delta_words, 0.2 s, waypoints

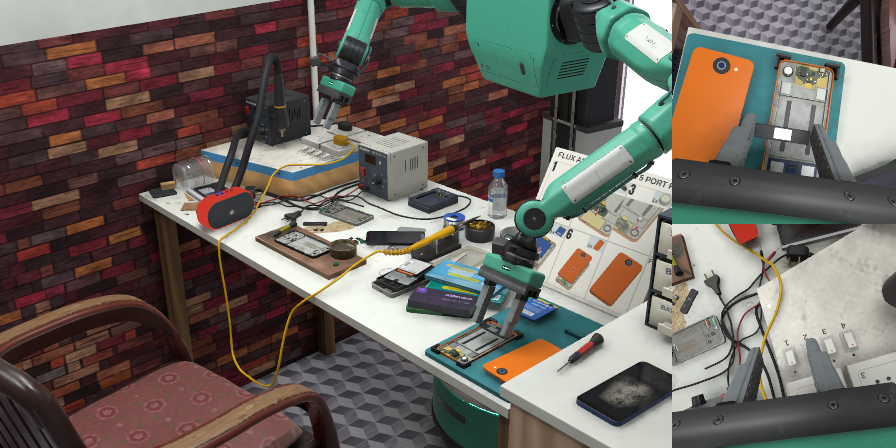R -64 684 2251, -43 86 -26, -51 0 86, 45. L 258 815 1366, -38 87 -30, -63 -1 78, 57. Base. Camera 872, -2 40 92, 100 4 0

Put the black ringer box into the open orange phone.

R right 0 tipaway 0 L left 33 down 4 near 5 tipaway 0 close 3 B500500500
